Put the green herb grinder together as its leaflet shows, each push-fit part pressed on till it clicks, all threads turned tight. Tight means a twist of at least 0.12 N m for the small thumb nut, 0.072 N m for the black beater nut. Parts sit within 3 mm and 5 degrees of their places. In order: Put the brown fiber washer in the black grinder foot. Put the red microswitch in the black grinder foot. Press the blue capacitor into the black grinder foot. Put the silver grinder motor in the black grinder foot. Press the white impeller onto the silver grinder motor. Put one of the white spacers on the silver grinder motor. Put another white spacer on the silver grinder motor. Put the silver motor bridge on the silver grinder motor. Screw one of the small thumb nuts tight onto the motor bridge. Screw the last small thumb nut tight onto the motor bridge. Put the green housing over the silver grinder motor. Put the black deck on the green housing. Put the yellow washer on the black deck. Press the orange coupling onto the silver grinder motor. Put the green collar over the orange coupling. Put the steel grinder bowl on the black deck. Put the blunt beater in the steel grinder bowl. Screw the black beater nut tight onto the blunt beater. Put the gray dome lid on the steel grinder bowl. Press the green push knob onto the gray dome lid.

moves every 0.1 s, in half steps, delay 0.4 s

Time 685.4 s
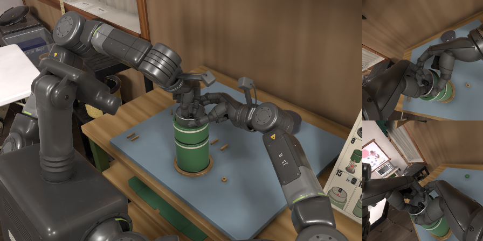C536 R499635448409538515517501599071t515505624i524591625m506590625r490543556l478542551e546639341 L495635448500600500459500409009t513468625i517434626m507455569r490459562l479459556e425588477

Lt497489497
Li503513496
Lt498488496i504513496
Lt498487496i504513496
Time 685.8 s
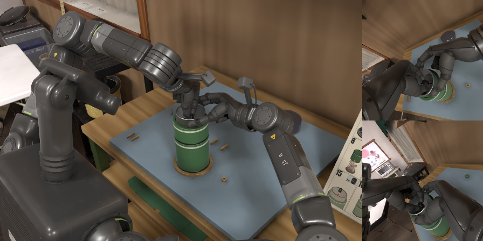C536 R499635448409538515517501599071t515505624i524591625m506590625r490543556l478542551e546639341 L495635448500600500459500409002t516464625i515438626m507455569r490459562l479459556e425588477

Lt499486497i503513496
Lt500486497i502514496
Lt501486497i501514496
Lt502486497i500513496
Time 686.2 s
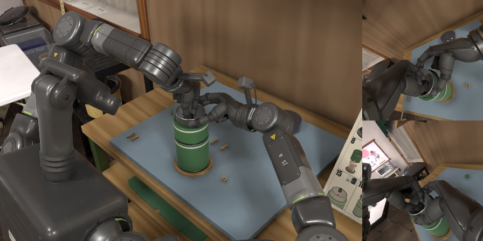C536 R499635448409538515517501599071t515505624i524591625m506590625r490543556l478542551e546639341 L495635448500600500459500409002t512463624i518438626m507455569r490459562l479459556e425588477

Lt497498500i503501500
Lt495501500i504499500
Lt496502500i504498500
Lt500504499i500496499
